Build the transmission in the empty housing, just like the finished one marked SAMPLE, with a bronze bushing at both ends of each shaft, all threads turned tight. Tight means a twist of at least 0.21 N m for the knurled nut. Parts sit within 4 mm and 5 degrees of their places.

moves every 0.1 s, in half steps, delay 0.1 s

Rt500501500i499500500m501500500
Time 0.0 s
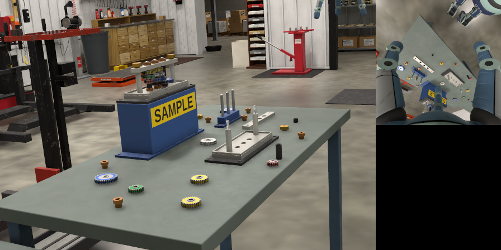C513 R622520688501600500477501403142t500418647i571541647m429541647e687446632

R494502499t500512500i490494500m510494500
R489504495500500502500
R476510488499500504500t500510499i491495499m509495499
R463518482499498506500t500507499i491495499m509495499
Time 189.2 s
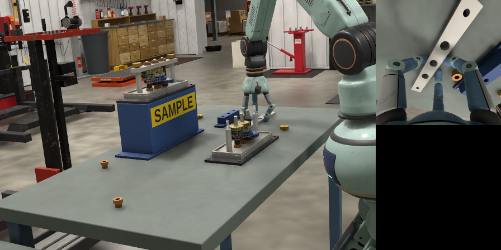C513 R552605701499600500415499552031t500467646i515509647m484510647e570474650

Ri495497500
Rt500499500i495496499
Ri494496499
Rt500501500i498498499m501500500
Rt500514496i486491491m516491492
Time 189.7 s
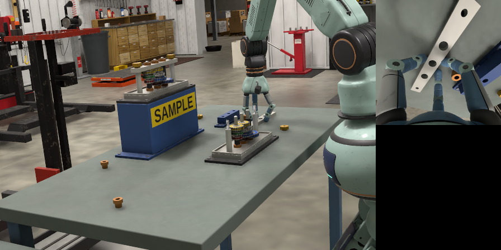C513 R552605701499600500415499552030t500465646i511507647m482510647e570474650

Rt500526490i474484479m529484480
Rt500532484i467479469m533481472
Rt500532484i475480475m523483480
Rt500532485i472480473m525483478
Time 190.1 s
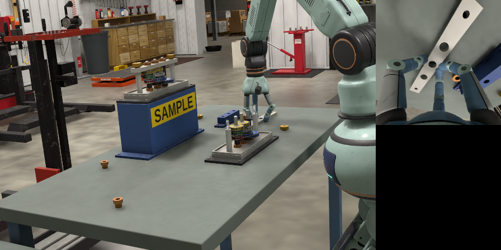C513 R553605701500600500415500552016t500469645i504507643m493507642e570475650

Rt500531486
R500494500
R499484498i473479472m525482477
R499470487
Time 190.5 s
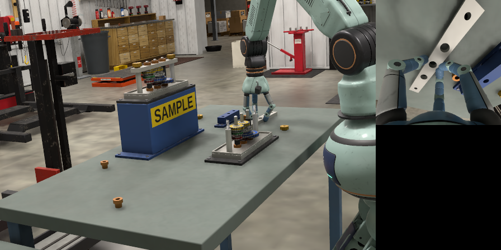C513 R552604701500600500415500552016t500470645i503507643m493507642e570474649

R496460474
R492448459
R490442442
R488438425
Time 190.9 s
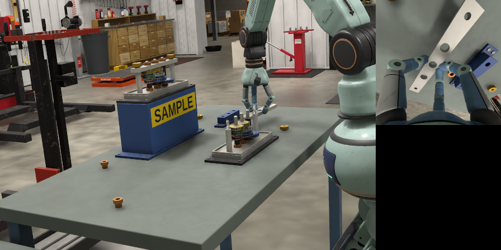C513 R551593692500600500415499552016t500470645i503507643m493507642e573465639

R486436410
R483438399
R482444392498498500500
R481454388
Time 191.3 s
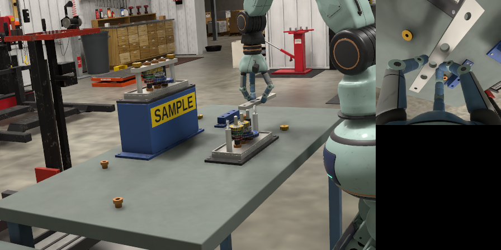C513 R547580671500600501415499552016t500470645i503507643m493507642e578454620

R480462385
R479468381
R479474379498498500500
R482482378
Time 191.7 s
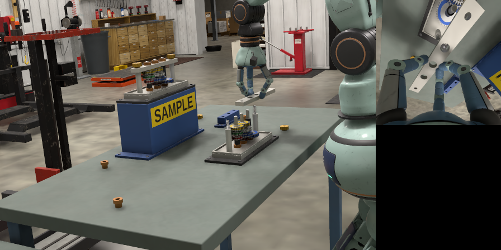C513 R543574645500600501414499551016t500470645i503507643m493507642e586449603

R480488375
R481494380
R480498383496498499500
R481500396
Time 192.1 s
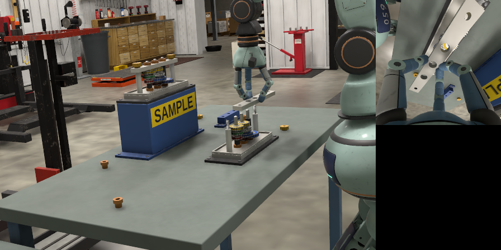C513 R539572620500600501414500551016t500470645i503507643m493507642e594447596

R486502410
R488500427
R490500444
R493500461
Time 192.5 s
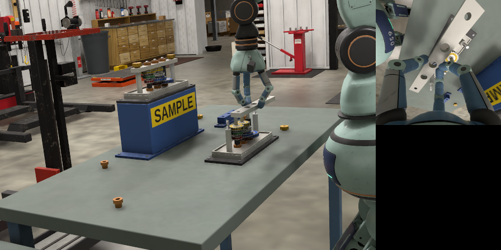C513 R536572603500600501414500550016t500470645i503507643m493507642e595447596

R496500476
R497498489
hold
hold
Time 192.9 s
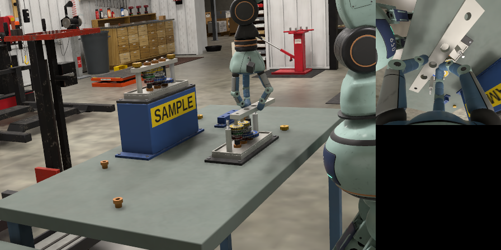C513 R536572600500600500414500550016t500470645i503507643m493507642e595447596

hold
hold
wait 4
R499500506
R497500512
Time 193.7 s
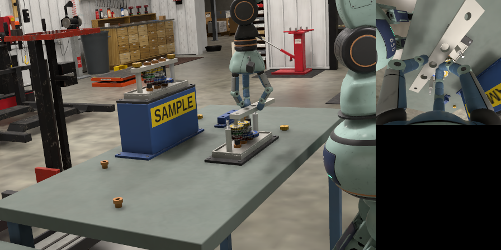C513 R536572601500600500414500550016t500470645i503507643m493507642e594447596

R493498519500498500500
R490498531
R487500542500498500500
R485502550500496498500
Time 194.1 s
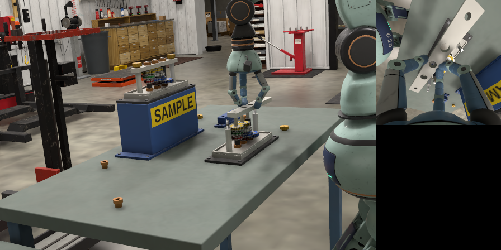C513 R534572607500600500413500549016t500470645i503507643m493507642e592447596

R482502555499496498500
R482506555499496498500
R485512544500496498500
R490516531
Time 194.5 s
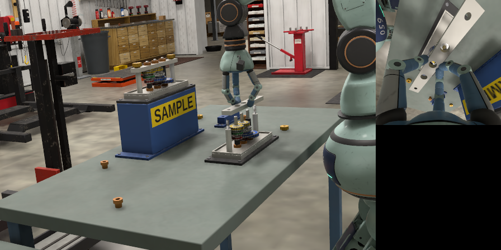C513 R530574618502600498411503546016t500470645i503507643m493507642e585449599

R496516517502498500500
R498514508
R500512502
R500510500
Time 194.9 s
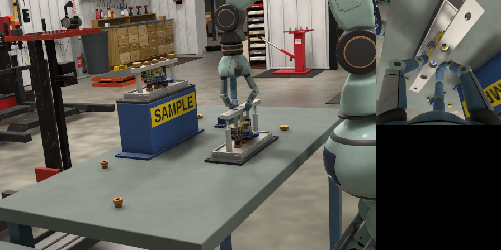C513 R529577621502600499411502545016t500470645i503507643m493507642e581450600

R500508498
R500506498
R500504500
hold
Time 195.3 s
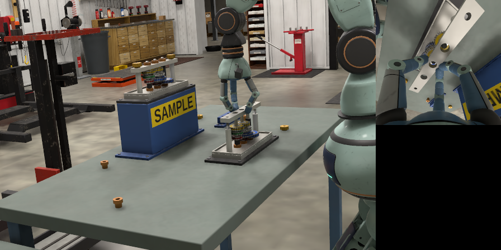C513 R529579620502600499411502545016t500470645i503507643m493507642e580450601

hold
R500504500
R500510500
R500518500
R500522500
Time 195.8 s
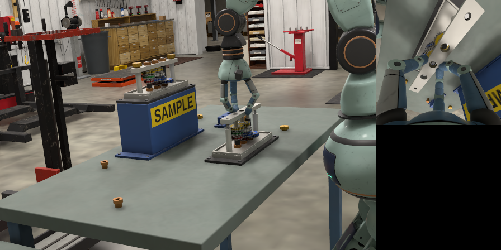C513 R529581620502600499411502545016t500470645i503507643m493507642e578451602

R500518500
R500512500
hold
hold
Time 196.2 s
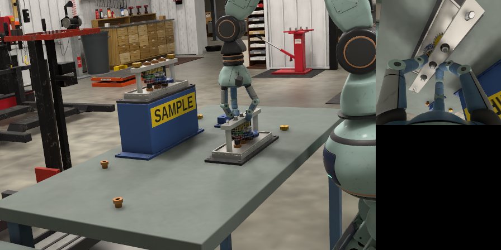C513 R529584620502600499411502545016t500470645i503507643m493507642e576452602

Rt500523491i478483481m520486484
R500498500t500508498i492494495m507495496
R500490500t500499500i501500500m499500500
R500478500t500497500i502501500m498502500
R500460500t500496500i504502500m496502500
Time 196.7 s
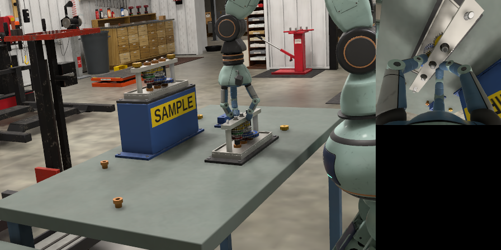C513 R529582620502600499411502545021t500467646i505508644m491508643e578451602

R499446498t500491500i520509501m484508502
R488450482500498500500t500495501i521509502m483508503
R472464464500494500500t500500501i518507502m485506503
R452480444500488498500t500506500i510503501
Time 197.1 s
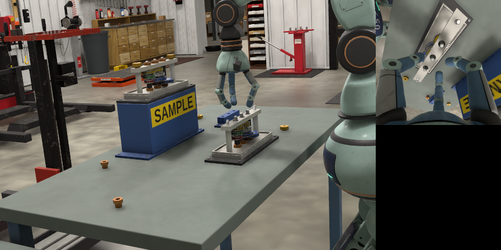C513 R527572617501600500410502544049t500461647i524516646m476515645e585449599

R437490424498482500500t500505500m495501501
R426500409498476500500
R420504401500472500500i502500500m498501500
R419508399500468502500i501500500
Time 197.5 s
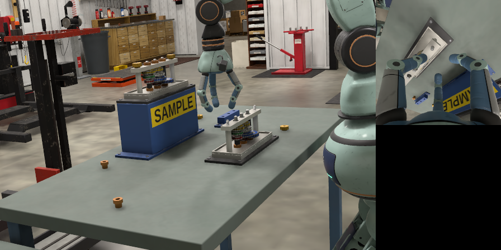C513 R511571599503600501404502528051t500466647i529517646m471516646e575452596

R419512397498464501500
R419516399498464501500
R419518399497462503500
R419520399497462503500
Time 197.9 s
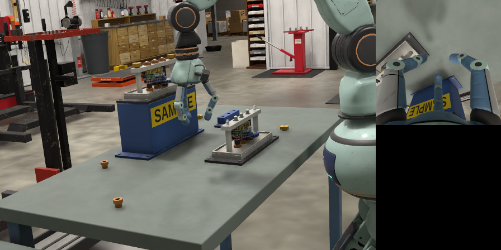C513 R493573577502600501400502501052t500466647i529517646m470517646e560459589

R419520399498462501500
R418524401498462501500
R418528401497464503500
R420530401497466503500
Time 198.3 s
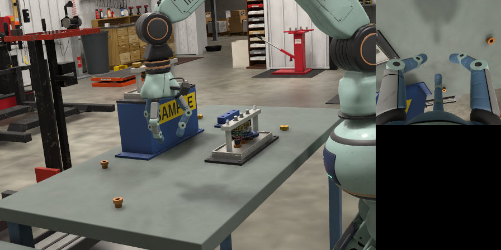C513 R475578555501600501403502474052t500466647i529517646m470517646e545472579

R422534402497468503500
R425538406500474502500
R429540416500478502500
R442542429497484503500
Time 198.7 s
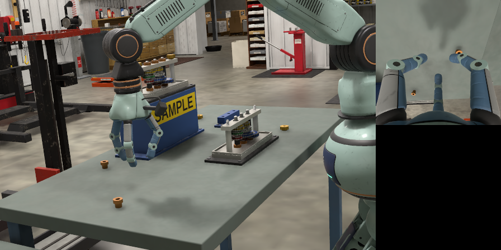C513 R459585535501600501411502455052t500466647i529517646m470517646e532492566

R458540448497488503500
R474532471
R485524486
R493512494
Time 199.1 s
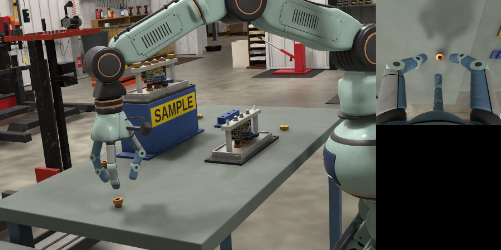C513 R453592527500600500413500450052t500466647i529517646m470517646e528504561

R498506500500498500500
hold
R500500500
hold
hold
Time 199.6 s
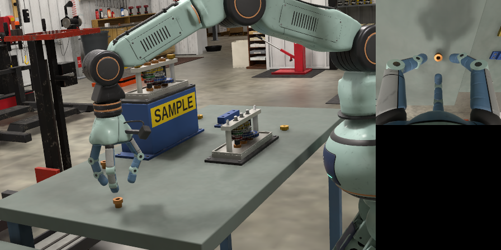C513 R452593527500600500414500450052t500466647i529517646m470517646e528505561

hold
R498514501t500505500i496497500m504498500
R498528501
R498530501t500505500
R498526501t500505500i496498500m504498500
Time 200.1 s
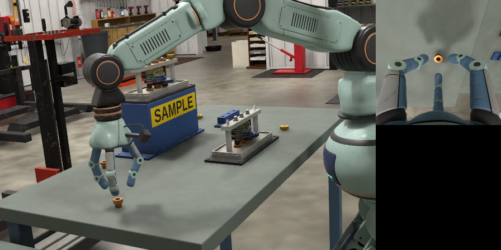C513 R452596527500600500414500450044t500470647i526515646m473515646e527507561

R498522501t500505500i496498500m504498500
R500520502t500505500i496498500m504498500
R500516500t500505500i496498500m504498500
R500512500t500505500i496498500m504498500
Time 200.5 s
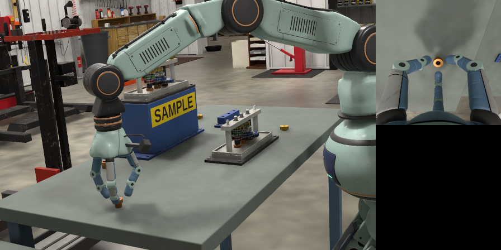C513 R452601527500600500414500450034t500476647i522513646m478513646e526510561

R500508500t500505500i496498500m504498500
Rt500505500i496498500m504498500
R500502500t500505500i496498500m504498500
Rt500505500i496498500m504497500
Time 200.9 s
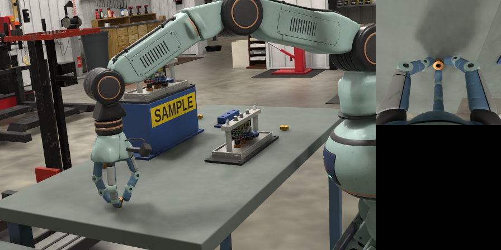C513 R452603527500600500414500450023t500483647i517510647m482511646e526510561

Rt500505500i496497500m504497500
Rt500501500i499499500m500499500
Rt500505497i494496496m506496496
Rt500510494i487493492m512493493
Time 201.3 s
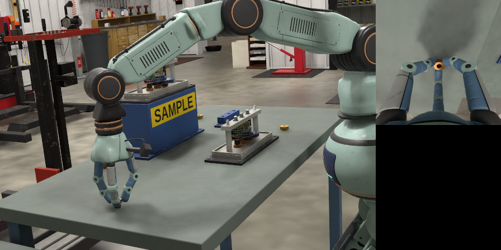C513 R452603527500600500414500450018t500485647i515509647m484509647e526510561

Rt500513493i484491490m516491491
R500498500i485491492
R500490500
R503478505
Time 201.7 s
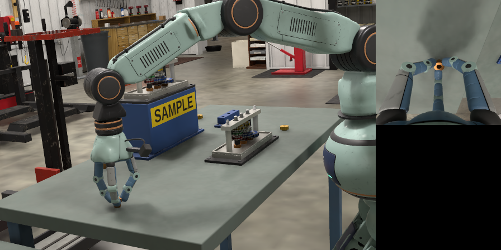C513 R452602527500600500414500450016t500486646i515508646m485509646e526510561

R514466518i485492492
R528456534
R550452556
R566456575
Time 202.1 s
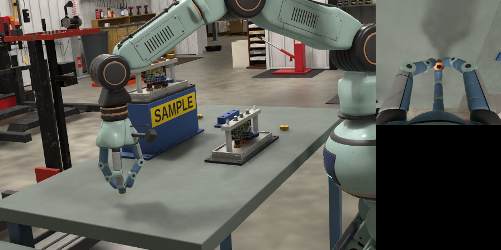C513 R458594534500600500414500450016t500486646i515508646m485509646e531495566

R575458587
R580462593
R583466596
R584468598
